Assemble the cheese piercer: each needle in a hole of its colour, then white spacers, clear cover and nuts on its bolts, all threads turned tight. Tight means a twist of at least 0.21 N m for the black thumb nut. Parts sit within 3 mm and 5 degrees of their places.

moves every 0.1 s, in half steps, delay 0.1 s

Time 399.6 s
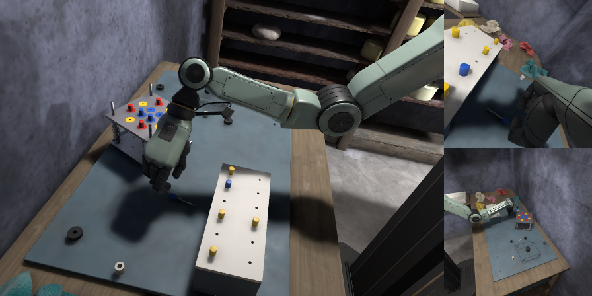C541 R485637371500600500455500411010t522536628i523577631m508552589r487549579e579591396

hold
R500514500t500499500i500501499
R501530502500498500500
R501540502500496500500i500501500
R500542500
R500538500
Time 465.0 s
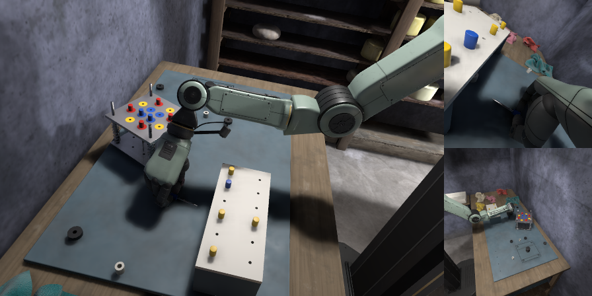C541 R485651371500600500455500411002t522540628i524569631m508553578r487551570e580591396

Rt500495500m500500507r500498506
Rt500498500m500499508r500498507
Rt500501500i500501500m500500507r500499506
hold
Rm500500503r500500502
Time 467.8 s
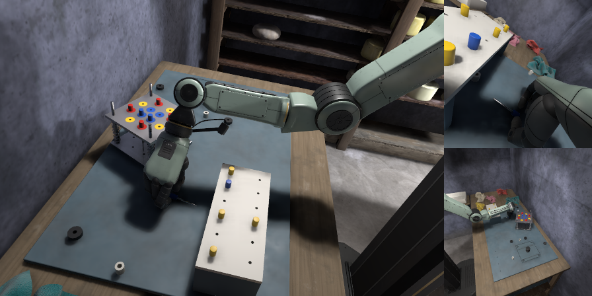C541 R485650371501600500460500408011t522535628i524578630m508552590r487549579e578590396

hold
hold
hold
Rt500503500i500497500
Rt500505500i500495500
hold
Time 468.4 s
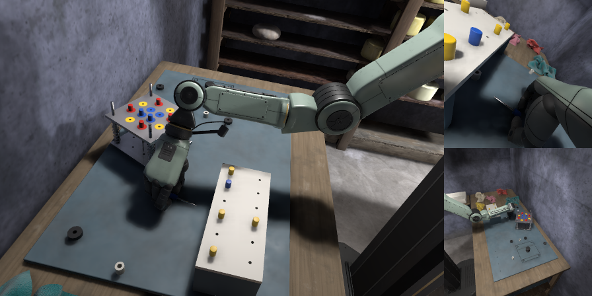C541 R485651371500600500460500408009t522536628i524577630m508552590r487549579e578590396

Ri501495500
Ri501495500
Rt500501500i501495500
Rt500502500i500495500
Rt500503500i499500500
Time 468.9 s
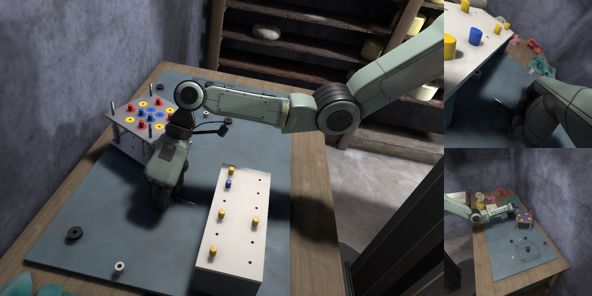C541 R485651371500600500460500408001t522540629i525569631m508552590r487549579e578590396

Rt500500499i500499499
Rt501502498i501497498m500500497r500500497
R500494500m500499496
R500484500t500503499i500496499m500500496r500500496
R500476500i500497499m500500496r500500497
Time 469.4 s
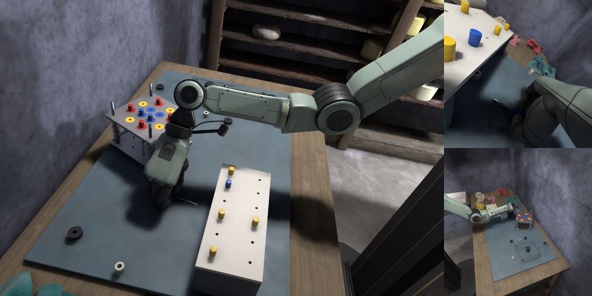C541 R485650371500600500460500408000t523541628i525568630m508552586r487549577e578590396

R500474500t500504499m500500496r500500497
R500470500i500497498m500500496r500500497
R500462500500502500500m500500496r500501497
R500474500500506500500
R501506502500508500500m500501498r500501498
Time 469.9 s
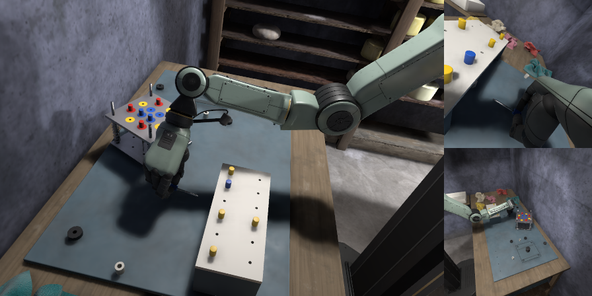C541 R485642371500600500459500409000t522541628i525568630m508552580r487549571e578590396

R500530500500508500500
R500534500m500501499r499501498
R500530500
R500526500
R500518500
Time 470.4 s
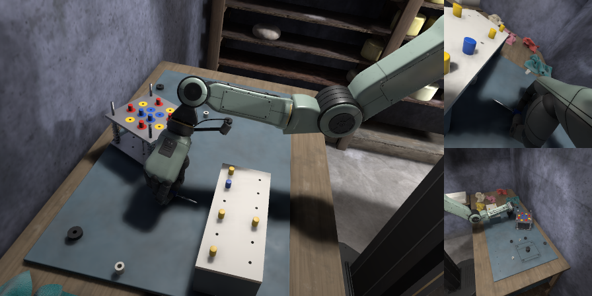C541 R485649371500600500455500411000t522541628i525568630m508553578r486551569e580591396

hold
R500500500
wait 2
Rt500502499i500498499
Rt499500500i500499500
Rt500499500i500501500
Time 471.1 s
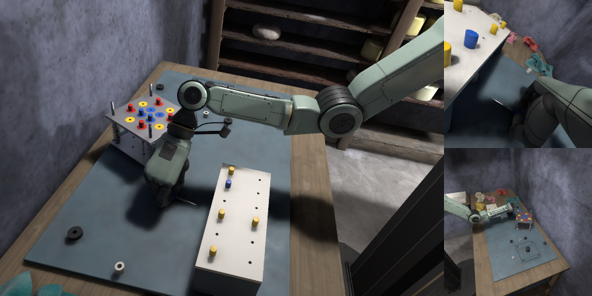C541 R485651371500600500455500411000t522541628i525568630m508553578r486551569e580591396

hold
Rt501499500i500501500
Rt501498500i500502500
Rt500495500i499505500m500500501r500500501
Ri499507500m500499505r500498505
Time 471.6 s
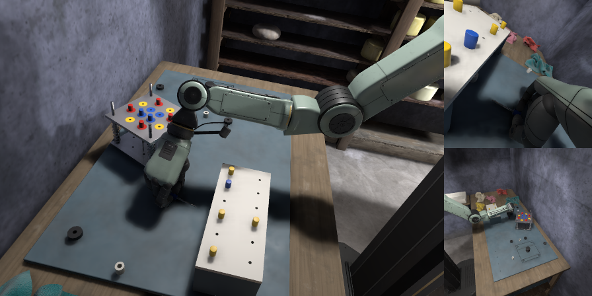C541 R485651371500600500455500411003t523539628i524570631m508553578r486551569e580591396

Rm500500507r500499506
Rt500500501m500500507r501499507
Ri500501500m500500506r501499506
Rm500500503
Rm500500502
